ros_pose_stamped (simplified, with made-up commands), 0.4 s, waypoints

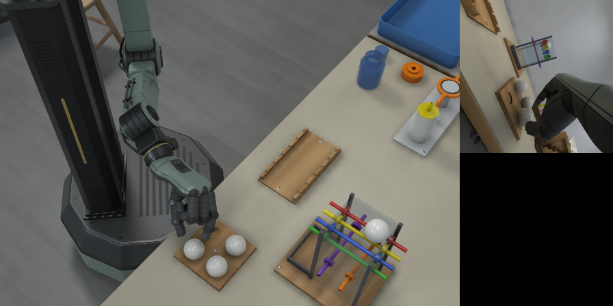R 186 -528 823, -5 -71 -70, 79 -45 41, 27, tips 19 24 149, 20 88 149, 8 52 89, -13 49 80. Base. Camera 217 -1129 1903, 5 59 -80, 100 -9 -1
pose: {position: {x: 0.1858, y: -0.5279, z: 0.8233}, orientation: {x: 0.831, y: 0.400, z: -0.191, w: 0.336}}
gripper: {position: 0.0267}
thumb: {thumb_x: 0.0193, thumb_y: 0.0242, thumb_z: 0.1486}
index: {index_x: 0.0200, index_y: 0.0879, index_z: 0.1495}
middle: {middle_x: 0.0078, middle_y: 0.0521, middle_z: 0.0892}
ring: {ring_x: -0.0132, ring_y: 0.0485, ring_z: 0.0799}
base: {forward: 0.0000, left: 0.0000, turn_left: 0.000}

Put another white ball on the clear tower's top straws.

pose: {position: {x: 0.1848, y: -0.5393, z: 0.8002}, orientation: {x: 0.831, y: 0.400, z: -0.190, w: 0.335}}
gripper: {position: 0.0269}
thumb: {thumb_x: 0.0194, thumb_y: 0.0244, thumb_z: 0.1486}
index: {index_x: 0.0199, index_y: 0.0879, index_z: 0.1494}
middle: {middle_x: 0.0078, middle_y: 0.0522, middle_z: 0.0893}
ring: {ring_x: -0.0132, ring_y: 0.0485, ring_z: 0.0800}
base: {forward: 0.0001, left: 0.0000, turn_left: 0.000}
